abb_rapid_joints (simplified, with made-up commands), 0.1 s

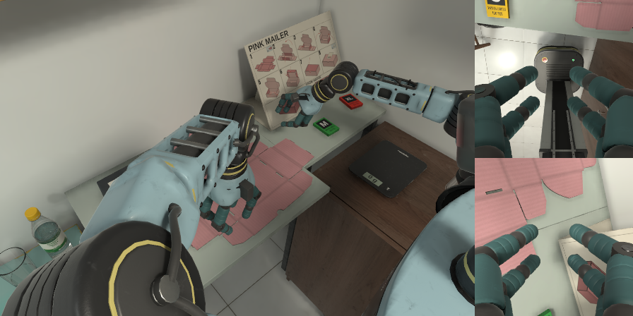R joints 49 71 -50 90 83 -52 30, 596 -393 980, 58 23 -78, 79 -37 48, 30, tips 19 -23 131, 19 23 131, -19 23 131, -19 -23 131. L joints 144 17 -126 106 -41 69 -28, 397 44 1112, 0 0 -100, 0 -100 0, 30, tips 19 23 131, 19 -24 131, -19 -24 131, -19 23 131. Torso joints 729. Base. Camera 135 288 1639, 49 -49 -72, -72 -70 -1
T_ROB_R: MoveAbsJ [48.9,71.4,-50.3,90.0,83.5,-51.7,29.9], v10, fine, tool0;
T_ROB_R: g_MoveTo 30.1;
T_ROB_R: Set_thumb [18.6,-23.1,131.3];
T_ROB_R: Set_index [18.6,23.2,131.4];
T_ROB_R: Set_middle [-18.6,23.2,131.4];
T_ROB_R: Set_ring [-18.6,-23.3,131.4];
T_ROB_L: MoveAbsJ [144.2,16.9,-126.2,106.2,-41.2,68.6,-27.9], v10, fine, tool0;
T_ROB_L: g_MoveTo 30.5;
T_ROB_L: Set_thumb [18.6,23.1,131.1];
T_ROB_L: Set_index [18.6,-23.6,131.2];
T_ROB_L: Set_middle [-18.6,-23.6,131.2];
T_ROB_L: Set_ring [-18.6,23.1,131.2];
Set_torso [728.5];
Set_base [0.0,0.0,0.0];

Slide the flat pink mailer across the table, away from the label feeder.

T_ROB_R: MoveAbsJ [48.8,68.4,-47.5,84.8,97.2,-56.2,23.3], v300, fine, tool0;
T_ROB_R: g_MoveTo 30.0;
T_ROB_L: g_MoveTo 30.0;
T_ROB_L: Set_thumb [18.6,23.3,131.1];
T_ROB_L: Set_index [18.6,-23.4,131.3];
T_ROB_L: Set_middle [-18.6,-23.5,131.3];
T_ROB_L: Set_ring [-18.6,23.5,131.3];
Set_base [0.1,-0.2,0.0];
